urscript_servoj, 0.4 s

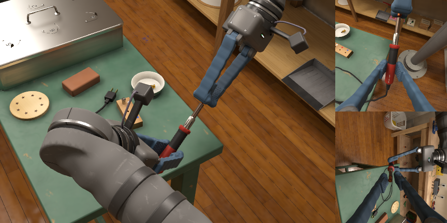R joints 122 21 -124 106 107 -20 111, 553 97 1085, 31 67 -68, 29 61 74, 15. L joints 73 34 -60 59 -111 126 47, 592 184 1001, -31 -64 -71, -90 44 0, 19. Camera 451 641 1627, 21 -65 -73, -94 -34 4
servoj([2.1274, 0.3648, -2.1566, 1.8552, 1.8705, -0.3438, 1.9447]) # right
rq_move(223) # right
servoj([1.2693, 0.5985, -1.0498, 1.0367, -1.9436, 2.2001, 0.8283]) # left
rq_move(216) # left

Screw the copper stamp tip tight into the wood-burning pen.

servoj([1.9861, 0.4358, -1.9770, 1.8547, 1.7622, -0.5311, 0.9827]) # right
servoj([1.2696, 0.5982, -1.0500, 1.0358, -1.9432, 2.2008, 0.8281]) # left
rq_move(254) # left
